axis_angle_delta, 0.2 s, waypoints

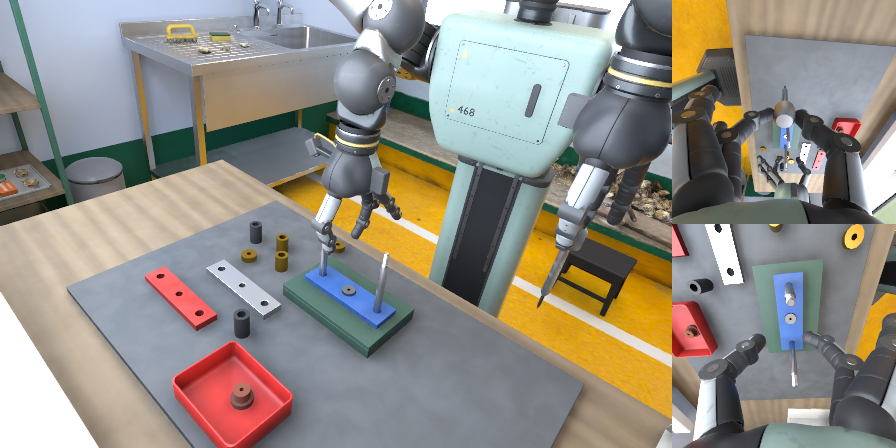R 525 -68 156, 1 -1 -100, -99 12 -1, 42, tips 0 -31 145, 23 102 129, 0 29 147, -23 103 129. L 518 214 296, 1 -1 -100, 99 -13 1, 20, tips 0 20 144, 23 -78 145, 0 -18 146, -23 -78 145. Base. Camera 998 221 532, -71 -46 -54, -59 81 8

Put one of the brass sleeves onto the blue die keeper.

right position: -0.3 -3.3 3.0; rotation: -0.42 0.90 -0.09 0.2; gripper: 4.4; thumb: 0.0 -0.1 0.0; index: 0.0 0.0 0.0; middle: 0.0 0.1 0.0; ring: 0.0 0.0 0.0
left position: 0.0 -0.1 0.0; rotation: 0.99 -0.09 -0.05 0.1; gripper: 0.5; thumb: 0.0 -1.3 -0.5; index: 0.0 -0.1 0.0; middle: 0.0 1.9 -0.8; ring: 0.0 -0.1 0.0
base: 0.0 0.0 0.0
